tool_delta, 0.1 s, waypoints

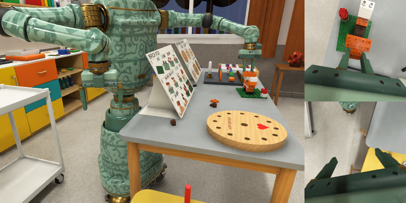R -176 258 659, 0 100 1, 99 0 12, 110. L 543 256 1147, -3 98 -20, -98 0 18, 31. Base. Camera 1110, -1 35 94, 100 1 0

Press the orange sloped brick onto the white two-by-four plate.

R500500500 L500500501499500500510 B500499500
